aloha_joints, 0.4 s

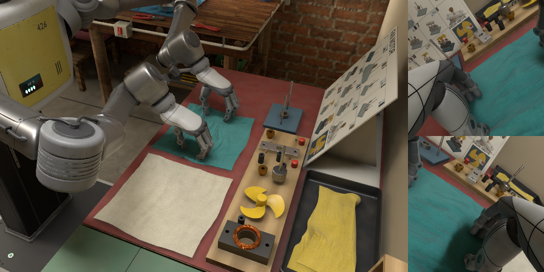R joints 82 28 -92 123 38 -91 118, 537 74 17, 4 5 -100, 100 0 4, 37, tips 14 24 133, 25 77 135, 6 79 135, -11 78 131. L joints 54 76 -76 140 27 -69 91, 541 247 18, 4 -4 -100, -100 0 -4, 48, tips 13 -16 135, 25 -80 135, 7 -81 135, -12 -80 131. Torso joints 561. Base. Camera 856 -621 677, -30 72 -63, 92 39 1
[0.945, 1.332, -1.332, 2.436, 0.479, -1.202, 1.594, 0.47, 0.013, -0.016, 0.135, 0.025, -0.080, 0.135, 0.007, -0.081, 0.135, -0.012, -0.080, 0.131, 1.435, 0.485, -1.601, 2.148, 0.664, -1.589, 2.068, 0.36, 0.014, 0.024, 0.133, 0.025, 0.077, 0.135, 0.006, 0.079, 0.135, -0.011, 0.078, 0.131, 0.561, 0.000, 0.000, 0.000]

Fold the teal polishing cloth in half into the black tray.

[0.932, 1.324, -1.337, 2.422, 0.464, -1.192, 1.594, 0.30, 0.014, -0.022, 0.135, 0.025, -0.079, 0.135, 0.007, -0.079, 0.135, -0.012, -0.079, 0.131, 1.427, 0.479, -1.606, 2.135, 0.658, -1.582, 2.065, 0.40, 0.014, 0.022, 0.134, 0.025, 0.079, 0.136, 0.006, 0.079, 0.135, -0.011, 0.080, 0.131, 0.560, 0.000, 0.000, 0.000]
